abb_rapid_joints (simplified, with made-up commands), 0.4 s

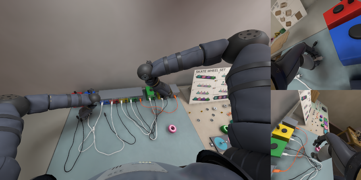R joints 107 28 -119 111 -85 103 2, 440 -200 232, 5 -2 -100, -23 -97 0, 25, tips 15 27 125, 24 67 125, 6 67 125, -10 41 66, -22 40 59. L joints 76 37 -118 89 -115 89 -11, 474 314 18, 5 1 -100, 26 -97 0, 5, tips 15 -35 124, 24 -56 125, 6 -54 125, -9 -41 57, -21 -41 52. Torso joints 774. Base. Head -7 50. Camera 127 -9 681, 64 -8 -77, -12 -99 0
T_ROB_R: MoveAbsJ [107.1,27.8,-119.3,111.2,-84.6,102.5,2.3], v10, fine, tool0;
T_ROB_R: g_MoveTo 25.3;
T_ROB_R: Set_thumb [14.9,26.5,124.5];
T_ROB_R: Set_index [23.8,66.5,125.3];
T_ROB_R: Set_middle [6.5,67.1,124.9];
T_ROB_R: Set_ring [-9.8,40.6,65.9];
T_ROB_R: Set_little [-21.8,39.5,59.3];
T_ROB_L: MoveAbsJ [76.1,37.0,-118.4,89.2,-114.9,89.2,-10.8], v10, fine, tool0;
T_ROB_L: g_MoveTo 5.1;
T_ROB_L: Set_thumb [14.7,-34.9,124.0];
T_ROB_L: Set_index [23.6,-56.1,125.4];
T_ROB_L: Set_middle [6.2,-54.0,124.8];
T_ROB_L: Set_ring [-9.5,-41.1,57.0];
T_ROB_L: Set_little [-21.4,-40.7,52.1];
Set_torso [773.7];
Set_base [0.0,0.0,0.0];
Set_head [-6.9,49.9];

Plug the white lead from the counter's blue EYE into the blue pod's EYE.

T_ROB_R: MoveAbsJ [107.3,27.8,-119.2,111.2,-84.5,102.7,2.2], v10, fine, tool0;
T_ROB_R: g_MoveTo 25.4;
T_ROB_R: Set_thumb [14.8,26.7,124.5];
T_ROB_R: Set_index [23.8,67.3,125.1];
T_ROB_R: Set_ring [-9.9,40.6,65.5];
T_ROB_R: Set_little [-21.6,39.5,59.3];
T_ROB_L: MoveAbsJ [79.8,39.8,-119.9,97.7,-113.7,91.8,-6.9], v100, fine, tool0;
T_ROB_L: g_MoveTo 0.0;
T_ROB_L: Set_thumb [15.7,-46.9,121.0];
T_ROB_L: Set_index [22.6,-49.1,123.4];
T_ROB_L: Set_middle [6.2,-49.0,122.8];
T_ROB_L: Set_ring [-10.5,-42.0,56.3];
T_ROB_L: Set_little [-21.5,-41.9,50.8];
Set_torso [771.9];
